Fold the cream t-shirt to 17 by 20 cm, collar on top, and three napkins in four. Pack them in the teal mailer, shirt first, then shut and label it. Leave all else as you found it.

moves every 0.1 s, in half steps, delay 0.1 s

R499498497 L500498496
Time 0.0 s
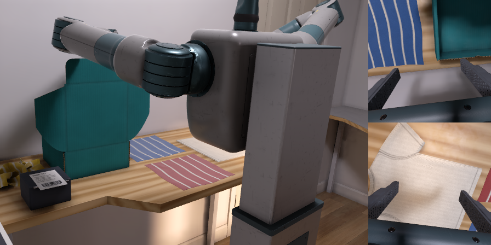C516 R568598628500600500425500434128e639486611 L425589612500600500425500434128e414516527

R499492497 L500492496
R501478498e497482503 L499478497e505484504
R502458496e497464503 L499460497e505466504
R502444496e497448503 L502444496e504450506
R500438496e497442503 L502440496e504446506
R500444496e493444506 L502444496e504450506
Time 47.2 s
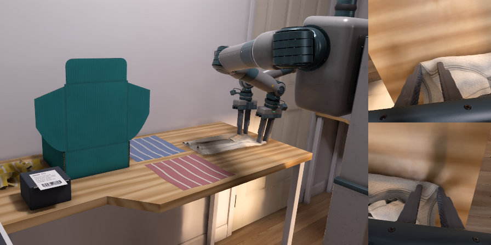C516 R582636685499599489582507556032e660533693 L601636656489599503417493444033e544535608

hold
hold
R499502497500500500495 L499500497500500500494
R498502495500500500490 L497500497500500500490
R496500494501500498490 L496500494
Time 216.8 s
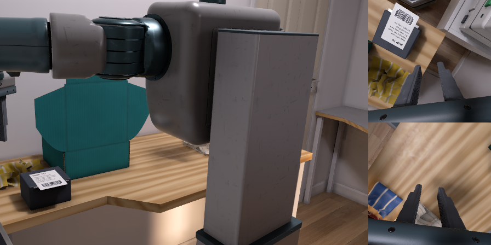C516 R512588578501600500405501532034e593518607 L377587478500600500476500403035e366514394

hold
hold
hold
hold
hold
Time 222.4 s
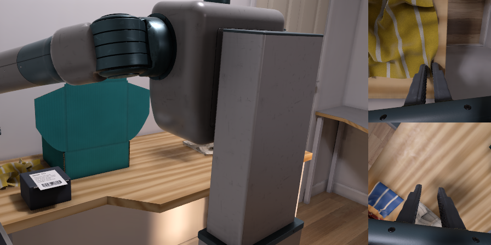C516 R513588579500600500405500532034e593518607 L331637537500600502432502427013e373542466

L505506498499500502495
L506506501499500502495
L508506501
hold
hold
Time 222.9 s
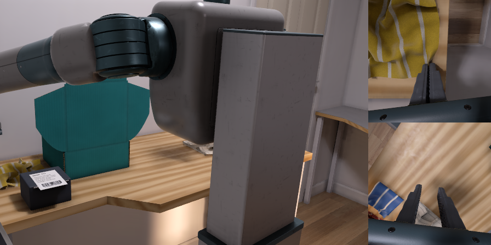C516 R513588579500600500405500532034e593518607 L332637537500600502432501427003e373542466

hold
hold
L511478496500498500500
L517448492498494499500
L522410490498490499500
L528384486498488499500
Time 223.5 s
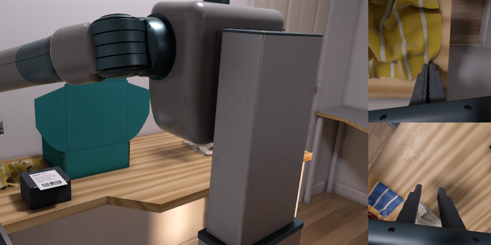C516 R513588579500600500405500532034e593518607 L333635537499600501433500426003e372540465

L532370483498486499500
L532366483498484499500
L532366483498480499500e482428468
L533366484499478497500e485426469
L534366482501478498500
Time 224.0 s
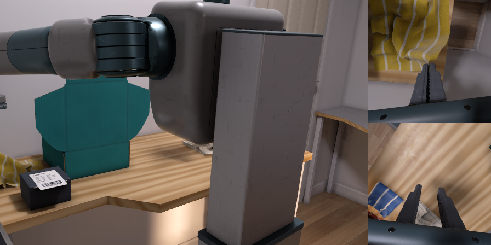C516 R513588579500600500405500532034e593518607 L339611535499600500440500420003e366526455

L535364481501478498500
L533364480498478499500
L532364477498478499500
L528366475499478497500
L525366474499476497500
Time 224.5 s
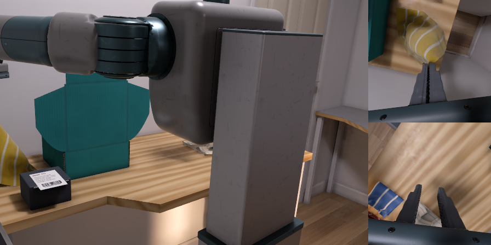C516 R513588579500600500405500532034e593518607 L345584532499600500454500411003e363512448

L521366472499476497500
L519364471500474500500
L518366469500474500500e507434485
L518366464500472500500
L521372457498470499500
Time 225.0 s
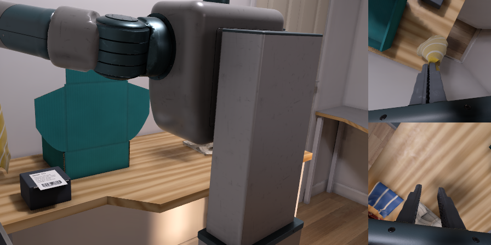C516 R513588579500600500405500532034e593518607 L349557527499600501470500405003e364500442

L526378446498468499500
L534390430498466499500
L540402415501466498500e509440432
L548420401501464498500e510446415
L559436393501464498500
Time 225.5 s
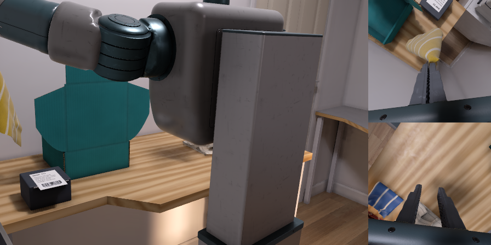C516 R513588579500600500405500532034e593518607 L355533516499600500492500400003e365488433

L572460392498466499500
L584478395498466499500
L594492402498466499500
L602498408499468497500e510502423
L610500415499470497500e512496433
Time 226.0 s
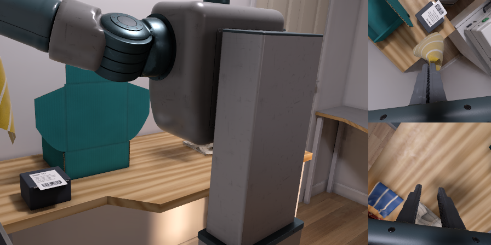C516 R513588579500600500405500532034e593518607 L369525495499600501516501401003e367484414

L612500421499472497500
L599500435499478497500
L577500451499484497500
L548500471499490497500
hold
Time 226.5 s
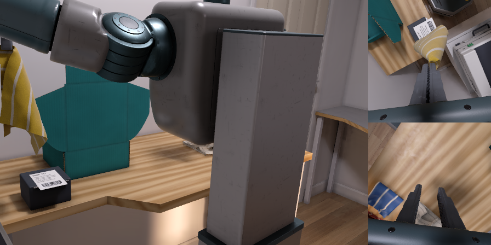C516 R513588578500600500405500532034e593518607 L389525480498600501533501406003e369483402

hold
L505500498
hold
hold
hold
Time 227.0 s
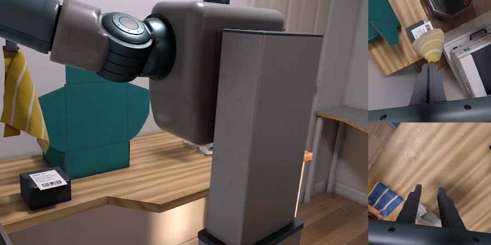C516 R513588579500600500405500532034e593518607 L391525479499600500536500407003e369483401

hold
hold
hold
hold
hold
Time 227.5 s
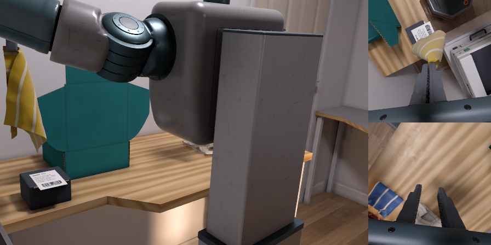C516 R513588579500600500405500532034e593518607 L392525479500600500536500407003e369483401

hold
hold
hold
hold
hold
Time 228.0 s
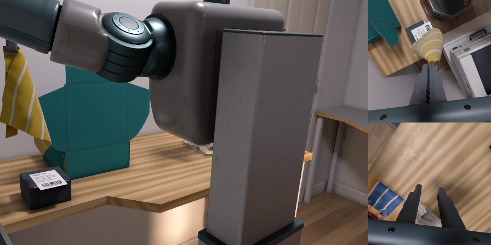C516 R513588579500600500405500532034e593518607 L392525479500600500536500407003e369483401

hold
hold
hold
hold
hold
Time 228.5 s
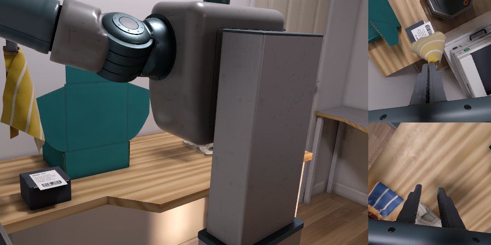C516 R513588579500600500405500532034e593518607 L392525479500600500536500407003e369483401

hold
hold
hold
hold
hold
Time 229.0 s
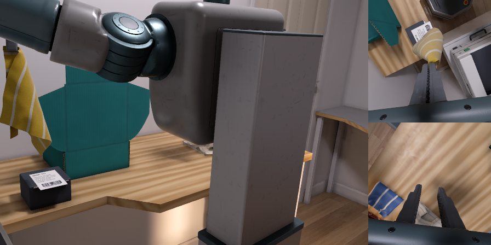C516 R513588579500600500405500532034e593518607 L392525479500600500536500407003e369483401

hold
hold
hold
hold
hold
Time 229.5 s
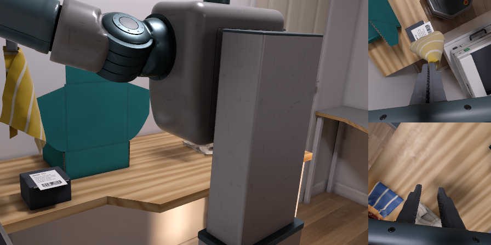C516 R513588579500600500405500532034e593518607 L392525479500600500536500407003e369483401

hold
hold
hold
hold
hold
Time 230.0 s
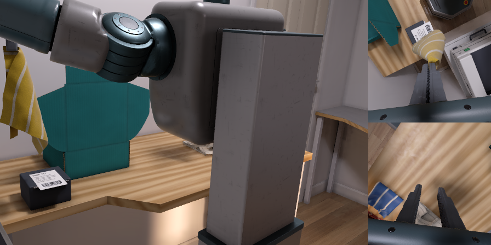C516 R513588579500600500405500532034e593518607 L392525479500600500536500407003e369483401

hold
hold
hold
hold
hold
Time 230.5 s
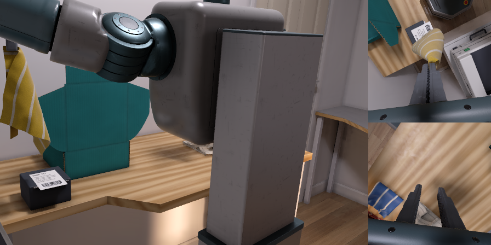C516 R513588579500600500405500532034e593518607 L392525479500600500536500407003e369483401

hold
hold
hold
hold
hold
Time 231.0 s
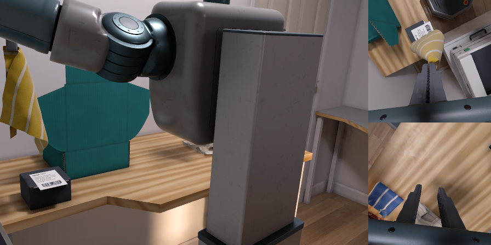C516 R513588579500600500405500532034e593518607 L392525479500600500536500407003e369483401

hold
B493496500
B480490500
B467483500
B457478500
B452475500
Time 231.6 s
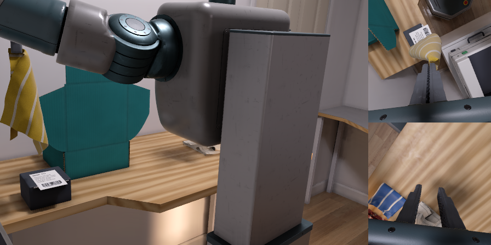C516 R519589576501600500405501532034e601518604 L398526476500600500536500407003e377483398

B454476500
B463480500
B475487501
B490494501
B499493500
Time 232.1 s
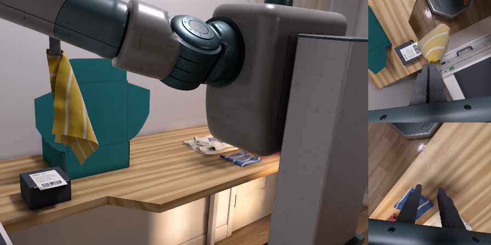C516 R544588566499600500405499532034e623518595 L424524466499600500536501407003e400483389

B502483500
B501469500
B500456500
L524488504499500502500 B499446500
B499440500
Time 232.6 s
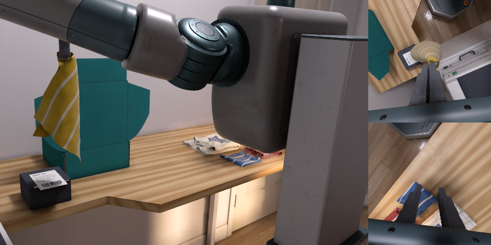C516 R551588574501600500405501532034e633518603 L430526474500600500536500407003e409483397

B499438500
B500438501
B501441501
B501446500
B500455500
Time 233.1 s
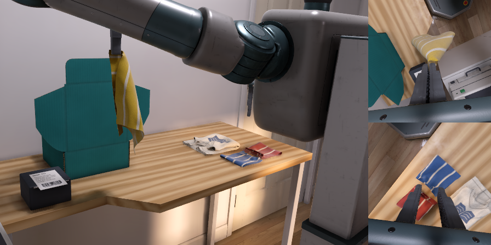C516 R577588596500600500405500532034e657518625 L456525496500600500536500407003e434483418

B500465500
B500478500
B500491500
hold
hold
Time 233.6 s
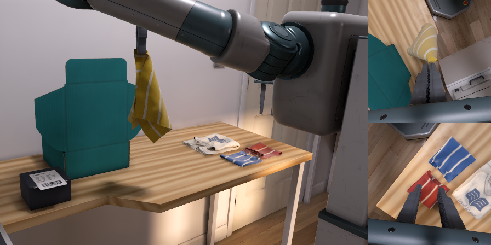C516 R590589607500600500405500532034e669518636 L469524507499600500536500407003e446484428

hold
hold
hold
hold
hold
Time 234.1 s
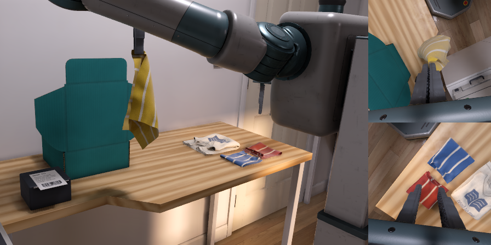C516 R589588607500600500405500532034e669518635 L468525507500600500536500407003e446483429

hold
hold
hold
hold
hold
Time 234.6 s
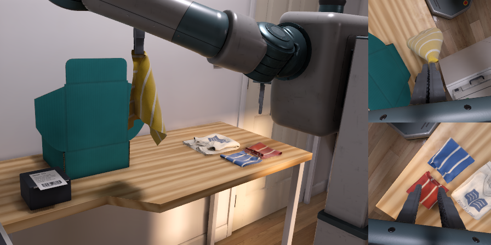C516 R589588606500600500405500532034e669518635 L468525506500600500536500407003e446483429

hold
hold
hold
hold
hold
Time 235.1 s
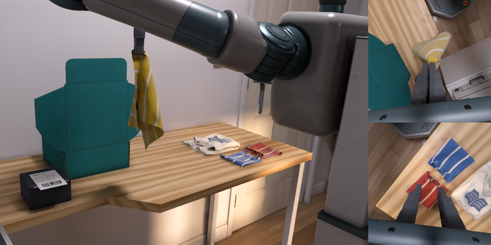C516 R589588607500600500405500532034e669518635 L468525506500600500536500407003e446483429

hold
hold
hold
hold
hold
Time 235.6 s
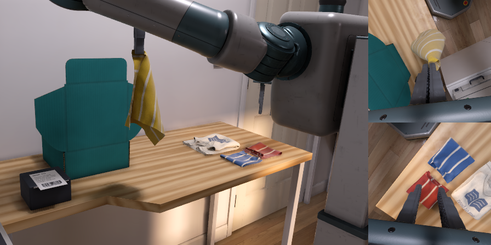C516 R589588607500600500405500532034e669518635 L468525506500600500536500407003e446483429

hold
hold
hold
hold
hold
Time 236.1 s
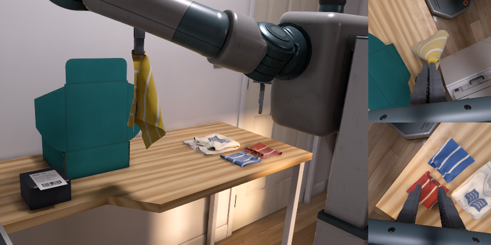C516 R589588607500600500405500532034e669518635 L468525506500600500536500407003e446483429

hold
hold
hold
hold
hold
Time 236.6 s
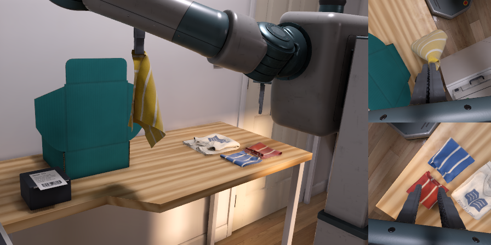C516 R589588607500600500405500532034e669518635 L468525506500600500536500407003e446483429

hold
hold
hold
hold
hold
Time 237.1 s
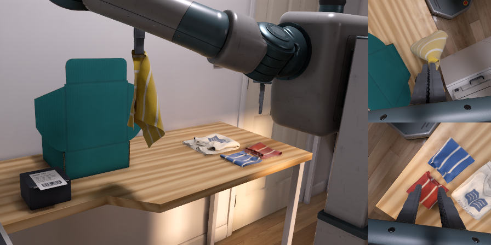C516 R589588607500600500405500532034e669518635 L468525506500600500536500407003e446483429

hold
hold
hold
hold
hold
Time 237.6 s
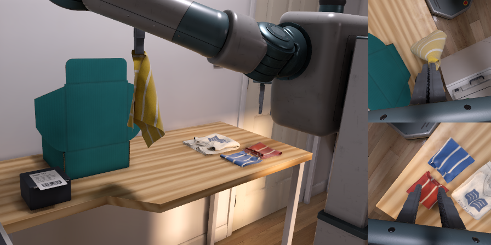C516 R589588607500600500405500532034e669518635 L468525506500600500536500407003e446483429

hold
hold
hold
hold
hold
hold
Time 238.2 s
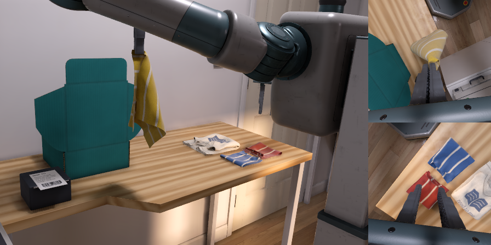C516 R589588607500600500405500532034e669518635 L468525506500600500536500407003e446483429

hold
hold
hold
L506498507500490500500
L510500517500480500500
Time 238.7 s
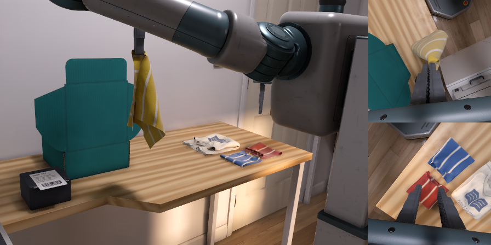C516 R589588607500600500405500532034e669518635 L468525506500600500536500407003e446483429

L517500530500468500500
L520502538500458500500
L523502541500454500500
L524504544500452500500
L526504545502452501500
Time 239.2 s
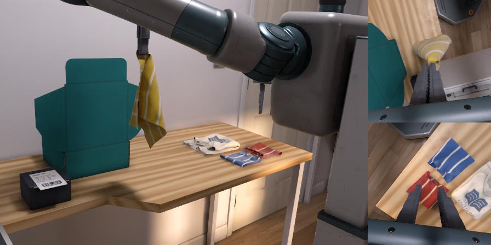C516 R589588607500600500405500532034e669518635 L471525512500600500555500417003e446480435

L526504545502452501500e504472545
L528504545502452501500e506470546
L528504545500452500500e507470549
L529504548501450498500
L529504548503450499500
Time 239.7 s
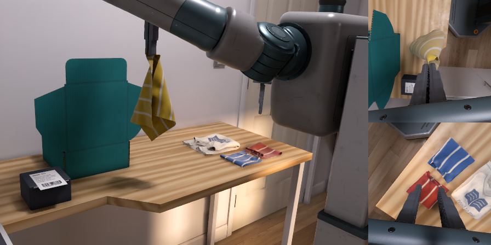C516 R589588607500600500405500532034e669518635 L476527522500600500580500440003e446475444

L529506548502452501500
L529506548502452501500
L531506549500452500500
L532506547500452500500
L530506546501452498500e515472550
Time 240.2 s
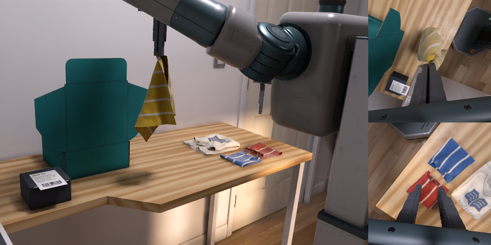C516 R589588607500600500405500532034e669518635 L481528532500600500596500471003e448470455

L527506543502452501500e515474546
L526504540502452501500e515474544
L527506538502450501500
L528506541503450499500
L528506541502452501500
